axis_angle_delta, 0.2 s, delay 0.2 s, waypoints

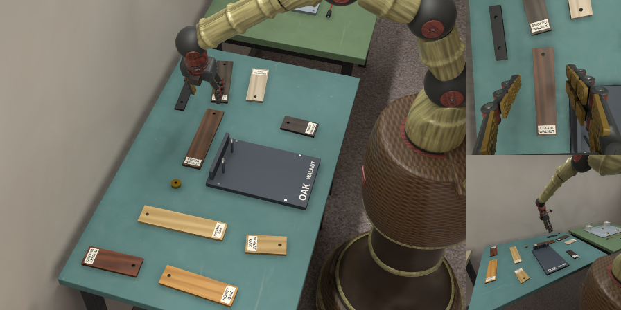R 670 -174 165, -9 -33 -94, -96 29 -1, 70. Base. Camera 580 1215 1487, 1 -65 -76, -100 0 -1

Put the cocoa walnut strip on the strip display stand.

position: 0.0 0.1 -3.7
base: 0.0 0.0 0.1
